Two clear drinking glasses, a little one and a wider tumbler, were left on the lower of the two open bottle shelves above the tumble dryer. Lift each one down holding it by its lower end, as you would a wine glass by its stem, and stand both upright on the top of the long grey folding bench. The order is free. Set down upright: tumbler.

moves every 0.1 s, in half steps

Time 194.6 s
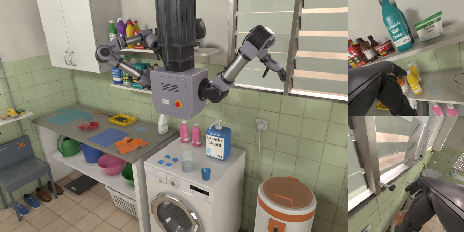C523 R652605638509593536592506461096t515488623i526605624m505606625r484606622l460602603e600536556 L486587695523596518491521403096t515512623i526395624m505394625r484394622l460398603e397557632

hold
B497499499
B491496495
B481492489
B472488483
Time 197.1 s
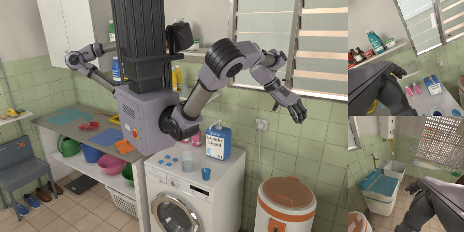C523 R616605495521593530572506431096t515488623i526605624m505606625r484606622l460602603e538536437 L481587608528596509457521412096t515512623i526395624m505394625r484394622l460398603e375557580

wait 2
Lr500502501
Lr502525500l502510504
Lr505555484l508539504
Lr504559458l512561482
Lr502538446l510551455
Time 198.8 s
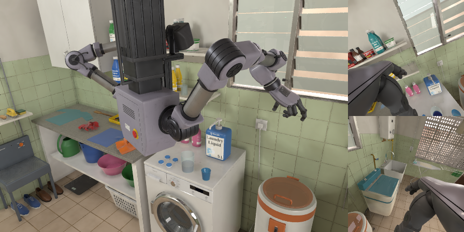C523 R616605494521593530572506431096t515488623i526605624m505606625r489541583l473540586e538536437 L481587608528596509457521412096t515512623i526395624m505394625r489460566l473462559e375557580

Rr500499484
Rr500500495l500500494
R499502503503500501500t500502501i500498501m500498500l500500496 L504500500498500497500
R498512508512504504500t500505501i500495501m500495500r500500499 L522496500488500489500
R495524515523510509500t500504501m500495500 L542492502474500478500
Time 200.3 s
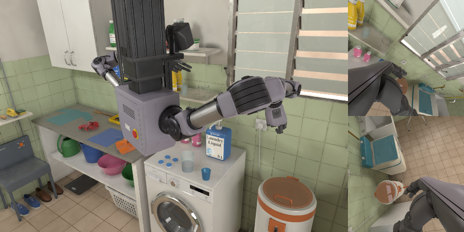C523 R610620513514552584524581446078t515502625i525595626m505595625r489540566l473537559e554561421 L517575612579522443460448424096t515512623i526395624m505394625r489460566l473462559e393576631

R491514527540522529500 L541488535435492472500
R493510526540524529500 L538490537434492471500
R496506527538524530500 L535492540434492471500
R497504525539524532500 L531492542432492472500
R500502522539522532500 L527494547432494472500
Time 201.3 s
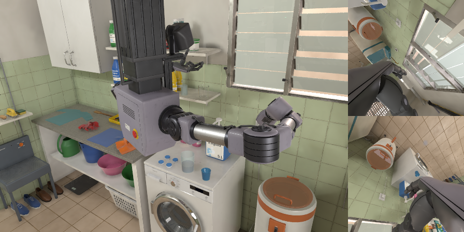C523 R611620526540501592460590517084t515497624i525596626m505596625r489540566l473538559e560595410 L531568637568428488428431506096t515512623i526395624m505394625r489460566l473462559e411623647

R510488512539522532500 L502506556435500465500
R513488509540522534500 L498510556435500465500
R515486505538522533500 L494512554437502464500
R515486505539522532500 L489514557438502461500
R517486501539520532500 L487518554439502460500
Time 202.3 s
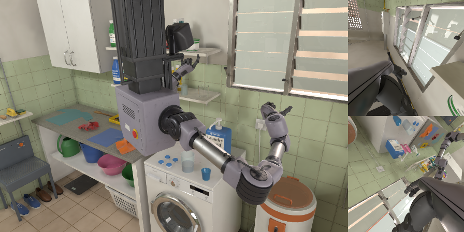C523 R620612526576482563443528577084t515497624i525596626m505596625r489540566l473538559e558628410 L525576666520431569412518543096t515512623i526395624m505394625r489460566l473462559e431661635

R521490489535520530500 L480532543451506456500
R525494487539522532500 L478538547447506451500
R525494484539520532500 L480540546447506451500
R526496481539520532500 L482544542449506449500
R526496481540520534500 L484548538450506447500
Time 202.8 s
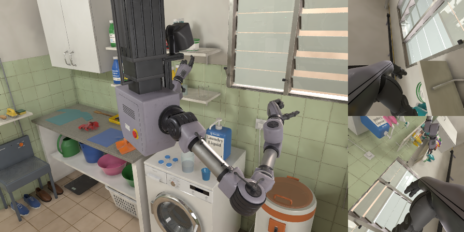C523 R627611521590488542457484589084t515497624i525596626m505596625r489540566l473538559e554644415 L519587679502466594433570527096t515512623i526395624m505394625r489460566l473462559e444673625

R525500479540520534500 L485550536453504445500
R527504478540520534500 L488552534453504445500
R525506477540518534500 L492556531454504442500
R525508477540518534500 L495558529455502441500
R523512476539518535500 L499558524455500441500
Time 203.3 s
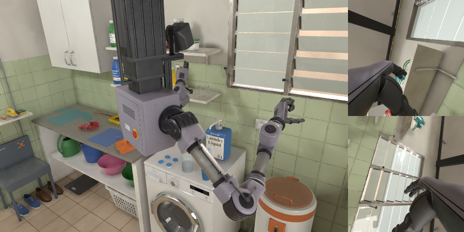C523 R635612514597505524483442580084t515497624i525596626m505596625r489540566l473538559e551659424 L516603688500509600479597492096t515512623i526395624m505394625r489460566l473462559e458679615

R521514477539518535500 L504560521455500441500
R519516478539518532500 L509560518458500441500
R520520480540518534500 L512562516460498440500
R517522482540518534500 L516562511460496440500
R515524483540518534500 L523564509457494440500
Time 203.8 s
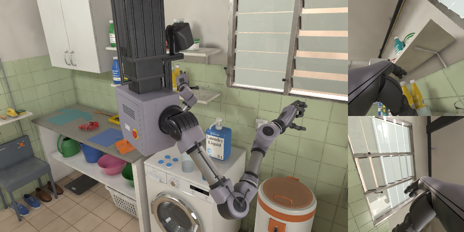C523 R640618508595528515516417554084t515497624i525596626m505596625r489540566l473538559e549671437 L519620693515542589530584455096t515512623i526395624m505394625r489460566l473462559e472680608

R513526487540518534500 L527564504457490440500
R511528488539516535500 L532562499458488441500
R511530491541516535500 L538562493458486441500
R507530493541516535500 L539560487457484444500
R504530500540516534500 L539554483459482450500
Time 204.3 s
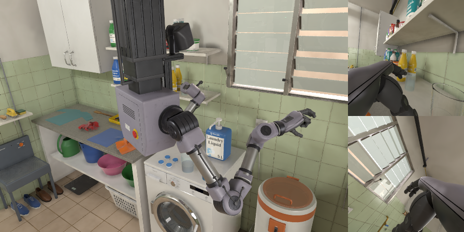C523 R642626506584551517548414516084t515497624i525596626m505596625r489540566l473538559e548679451 L528638691535560572569535437096t515512623i526395624m505394625r489460566l473462559e486675603

R504530502539516535500 L539548480462482455500
R502532506540518536500 L533536481470486467500
R499530510540516536500 L522522486480490480500
R495528515539516535500 L510510494490496492500
R493526519539516535500
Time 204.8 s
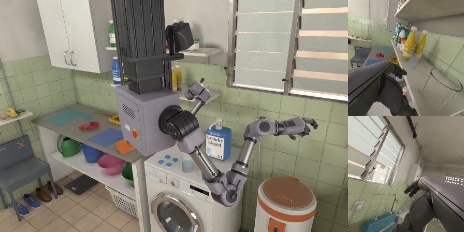C523 R642635508569567529573435478084t515497624i525596626m505596625r489540566l473538559e548682469 L536646687544565561581500441096t515512623i526395624m505394625r489460566l473462559e493671601

R489524524539516535500
R488524526538518537500 L498498501500500500500
R484520531538518537500
R480518536538516537500
R478514536534514535500
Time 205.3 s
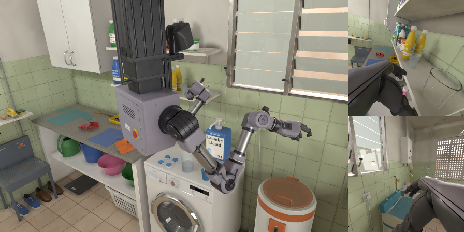C523 R637641517551573546582474449084t515497624i525596626m505596625r489540566l473538559e550681488 L536646687544566561581500441096t515512623i526395624m505394625r489460566l473462559e493671601

R478510533528514532500
R482506528521510525500
R487504520513506518500
R492502510506504510500
R498500504502502503500
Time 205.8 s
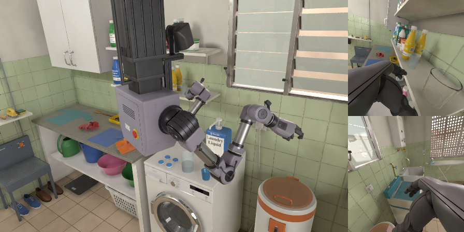C523 R633643523541573555580500440084t515497624i525596626m505596625r489540566l473538559e551677499 L536646687544566561581500441096t515512623i526395624m505394625r489460566l473462559e493671601

hold
hold
L514506515t500498501i500501501m500502500
L529512531t500495501i500505501m500505500
L540512544t500496501m500505500
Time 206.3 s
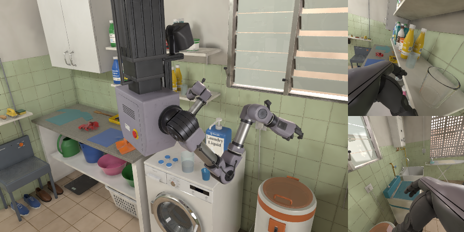C523 R633643523541573555580500440084t515497624i525596626m505596625r489540566l473538559e551677499 L539647690544566561581500441096t515510624i526398625m505396625r489460566l473462559e494670603

L543512549499500498500t500496501i500503500m500505500
L540510553t500495500i500499499m500505500
L536506549t500495500i500497498m500505500
L527504539i500496498m500503500
L522504531i500496498
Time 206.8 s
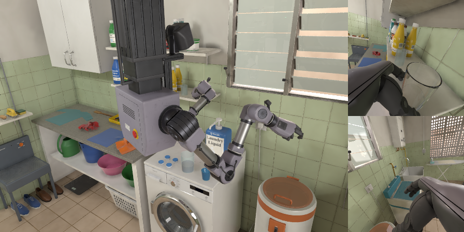C523 R633643523541573555580500440084t515497624i525596626m505596625r489540566l473538559e551677499 L549650702544566561581500441084t515503624i525405627m505403625r489460566l473462559e499662610

L512502519i500496498
Lt500495501i501494498m500502500r500500499
Lt500489501i501497499m500505500r500500497l500500498
Lt500485501i501500500m500508500
Lt500488500r500500497l500500497
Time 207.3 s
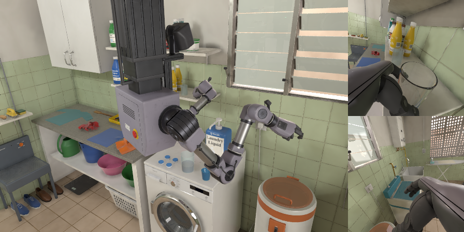C523 R633643523541573555580500440084t515497624i525596626m505596625r489540566l473538559e551677499 L550650704545566561581499441073t515495625i525405627m505408625r489460564l473462558e499660611

L503500501t501484500i500504501m500508500r500500497
L504500502t501484500i500506501r500500497l500500498
Lt501482498i499509500m500508499r500500497l500500498
Lm500509499r500499497l500500498
Lt501483498m500510499l500499498
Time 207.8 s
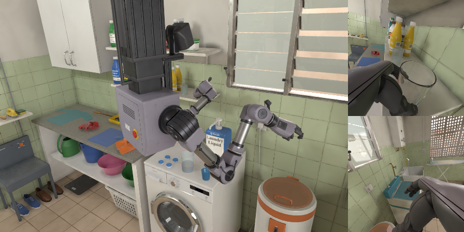C523 R633643523541573555580500440084t515497624i525596626m505596625r489540566l473538559e551677499 L551650705545566561581499441066t515491625i525408627m505411625r489460559l473462555e500660611

Lt501481498i500507500m500513499r500499498l500499498
Lt501480498i500508500r500499498l500499498
L500500500
hold
Li500507500m500513498r500499499l500499499
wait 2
L497482495
L491464489
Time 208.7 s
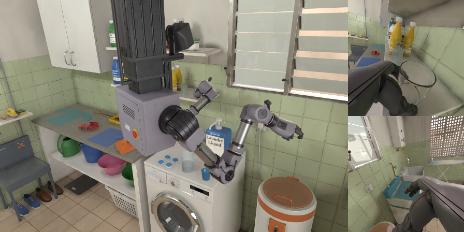C523 R633643523541573555580500440084t515497624i525596626m505596625r489540566l473538559e551677499 L551649704544566561581499441065t515491625i524409626m505412625r488457556l472460551e500659611

L482458476
L473466461
L457480440t503479497i500509500m500512498
L445490424
L439496415
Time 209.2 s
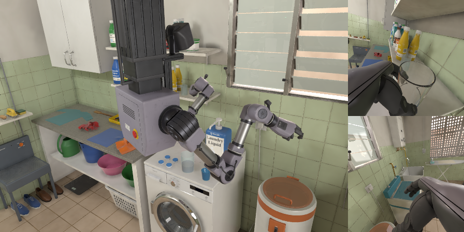C523 R633643523541573555580500440084t515497624i525596626m505596625r489540566l473538559e551677499 L542642692545566561581499441064t515490625i524409626m505413625r488457556l472460551e498666605

L437496412
L441496419
L451498430
L461498446
L475498464
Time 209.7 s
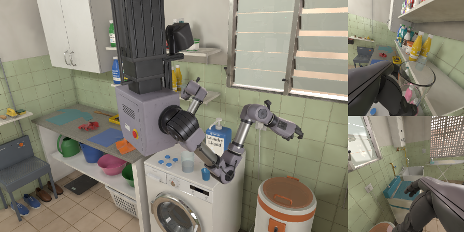C523 R633643523541573555580500440084t515497624i525596626m505596625r489540566l473538559e551677499 L527641672545566561581499441064t515490624i524409626m505413625r488457556l472460551e494675591

L487498482
hold
hold
hold
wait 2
L501498502
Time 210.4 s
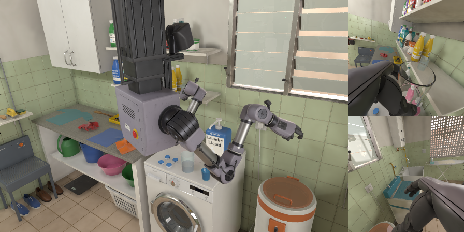C523 R633643523541573555580500440084t515497624i525596626m505596625r489540566l473538559e551677499 L526641670544566561581499441064t515490624i524409626m505413625r488457556l472460551e494676590

hold
hold
hold
B500502501
B500506502
B500513504
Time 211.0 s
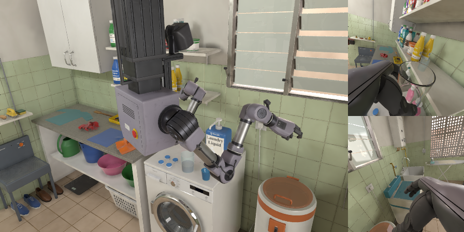C523 R632643525541573555580500440084t515497624i525596626m505596625r489540566l473538559e551677500 L524641672544566561581499442064t515490624i524409626m505413625r488457556l472460551e493675591

B499521507
B498529509
B498535512
B497541514
B497547516
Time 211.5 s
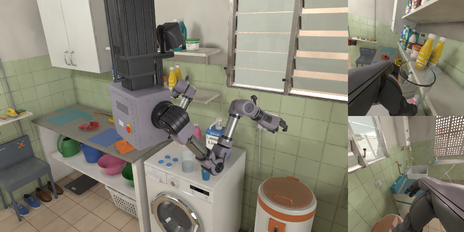C523 R621643546538573556583500444084t515497624i525596626m505596625r489540566l473538559e542677516 L507641688542566563584499445064t515490624i524409626m505413625r488457556l472460551e481675604

B496552517
B496557519
B496560520
B496565521
B495569522
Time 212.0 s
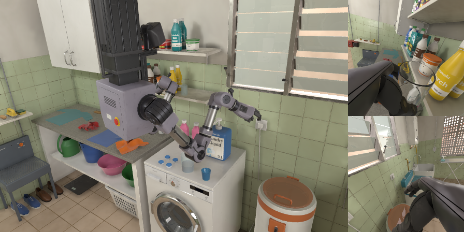C523 R599643582534573559587500450084t515497624i525596626m505596625r489540566l473538559e523677545 L475641715537566566587499451064t515490624i524409626m505413625r488457556l472460551e456675629

B494571524
B494573524
B495573524
B495573524
B495573525
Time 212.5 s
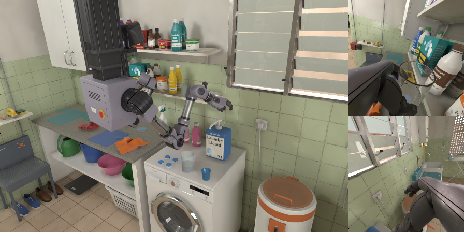C523 R568643623529573562591500458084t515497624i525596626m505596625r489540566l473538559e496677580 L433641745531566569591499459064t515490624i524409626m505413625r488457556l472460551e422675657

B494574525
B494572524
B495570523
B496566522
B496562521
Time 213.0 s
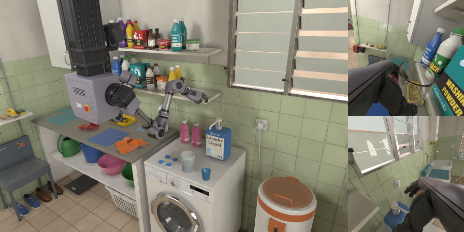C523 R536643660524573564594500466084t515497624i525596626m505596625r489540566l473538559e467677611 L391641770525566571594499467064t515490624i524409626m505413625r488457556l472460551e387675682

B495559519
B496554518
B497548516
B497543514
B498537512
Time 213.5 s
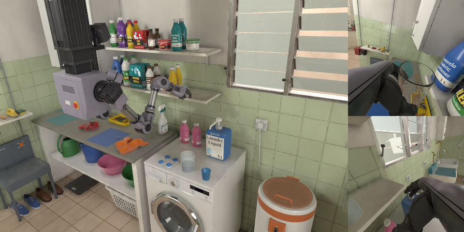C523 R511643685520573565596500471084t515497624i525596626m505596625r489540566l473538559e444677633 L359641786521566572596499473064t515490624i524409626m505413625r488457556l472460551e359675698

Lt504479497i500509500m499512498 B498530510
B499522507
B499515505
B500508503
hold
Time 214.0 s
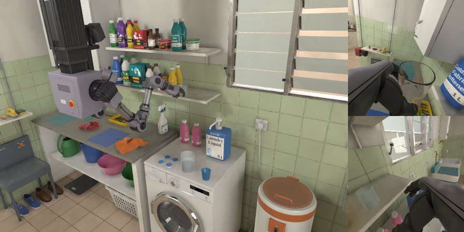C523 R502643693518573566596500473084t515497624i525596626m505596625r489540566l473538559e435677641 L348641791519566573597499475064t517490624i525409626m505413625r488457556l472460551e348675704

Lt501479498i500509501
hold
hold
hold
hold
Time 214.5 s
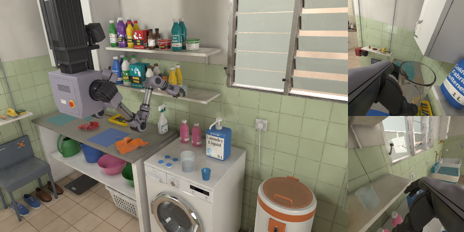C523 R502643693518573566596500473084t515497624i525596626m505596625r489540566l473538559e435677641 L349641791519566573597499475064t516490625i524409626m505413625r488457556l472460551e348675704

R509504518
R521508537
R530512555
R532512558500502500500
R527510549
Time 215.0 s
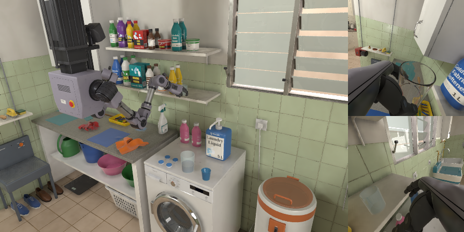C523 R508646704518573565596500473084t515497624i525596626m505596625r489540566l473538559e435674645 L349641791519566573597499475064t516490625i524409626m505413625r488457556l472460551e348675704

R520506535
R509504518
Lt501479497i500509500m499512498
Li500509500m499512498
Li500509500m499512498
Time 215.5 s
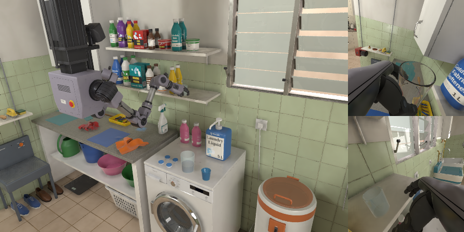C523 R510646707519573566596500473084t515497624i525596626m505596625r489540566l473538559e435673648 L349641791519566573597499475064t515490624i524410626m505413625r488457556l472460551e348675704

Li500509500m499512498
Li501509500m499512498
R502502503t500503500m500498500 Li501509500m499512498
R506508517t500506500i500496500m500495500 Li501509501
R511512536t500506500i499493500 Li501508501
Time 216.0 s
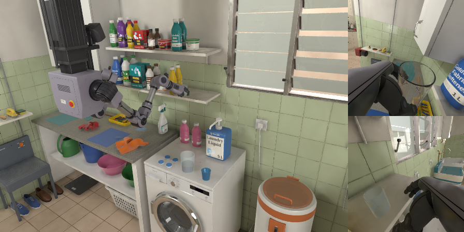C523 R511647709519573566596500473077t515501624i525594626m505593625r489540566l473538559e435672648 L349641791519566573597499475064t515490624i524409626m505413625r488457556l472460551e348675704

R514516552t500506500i499491500m500495500 Li501509501
R519516559t500505500i500497500m500495500 Li500509500m499512498
R516512559i500497500m500495500 Li500509500m499512498
R515506554t500509500i500498500r500500499 Li501509500m499512498
R512502545t500501500i500501500m500499500r500501500 Li501509500m499512498
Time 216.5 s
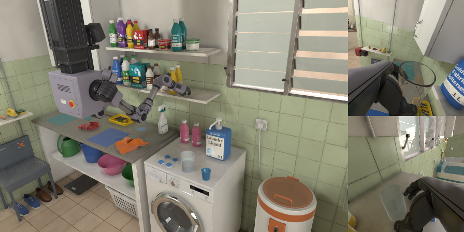C523 R515650724518573565596500473061t515510624i524587626m505587625r489540566l473538559e435667656 L349641791519566573597500475064t515490624i524410626m505413625r488457556l472460551e348675704

R508502535t500501500i500501500m500499500r500500501 Lt503479497i501509500m499512498
R505502518t500496500i500499500r500500501 Li501509500m499512498
Rt500498500 Li501509501m499512498
Li501509501m499512498
Lt502479498i501509501m499512498
